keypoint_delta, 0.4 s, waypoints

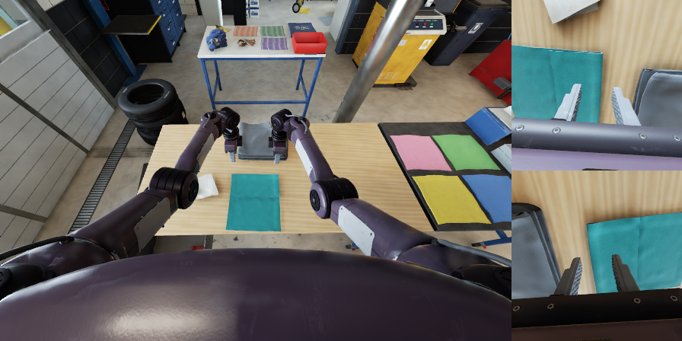R 98 659 480, 0 99 -10, -4 -10 -99, 41. L -104 660 491, -1 99 -10, 4 11 99, 42. Base. Head 0 58. Camera 1638, 0 85 53, 100 0 0

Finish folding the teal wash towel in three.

R499601500 L500601500
